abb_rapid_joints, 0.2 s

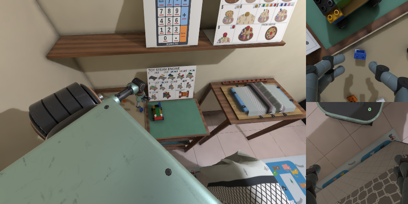R joints -29 11 64 16 -36 -23, 102 -331 688, 0 0 -100, 97 26 0, 126, tips 0 -75 146, 12 74 147, -12 74 147. L joints -2 34 81 35 -80 11, 400 465 911, 1 0 -100, -96 -28 -1, 41, tips 0 29 145, 12 -29 146, -12 -29 146. Torso joints 935. Base. Head 44 56. Camera 102 51 1685, 40 39 -83, 69 -72 0
T_ROB_R: MoveAbsJ [-29.0,11.0,64.1,16.2,-35.6,-22.8], vmax, fine, tool0;
T_ROB_R: g_MoveTo 126.1;
T_ROB_R: Set_thumb [0.0,-75.0,145.6];
T_ROB_R: Set_index [11.5,73.7,146.7];
T_ROB_R: Set_middle [-11.5,73.7,146.7];
T_ROB_L: MoveAbsJ [-1.6,34.5,80.9,35.1,-80.3,11.2], vmax, fine, tool0;
T_ROB_L: g_MoveTo 41.4;
T_ROB_L: Set_thumb [0.0,29.4,144.9];
T_ROB_L: Set_index [11.5,-28.8,146.2];
T_ROB_L: Set_middle [-11.5,-29.3,146.3];
Set_torso [935.1];
Set_base [0.0,0.0,0.0];
Set_head [43.9,55.9];

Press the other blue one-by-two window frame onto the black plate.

T_ROB_R: MoveAbsJ [-29.0,11.0,64.0,16.2,-35.6,-22.8], vmax, fine, tool0;
T_ROB_R: Set_thumb [0.0,-74.9,145.6];
T_ROB_R: Set_index [11.5,73.6,146.8];
T_ROB_R: Set_middle [-11.5,73.6,146.8];
T_ROB_L: MoveAbsJ [-0.7,33.0,74.9,34.2,-76.8,4.0], vmax, fine, tool0;
T_ROB_L: g_MoveTo 41.8;
T_ROB_L: Set_thumb [0.0,28.8,145.0];
T_ROB_L: Set_index [11.5,-28.7,146.2];
T_ROB_L: Set_middle [-11.5,-29.6,146.2];
Set_head [43.7,55.9];
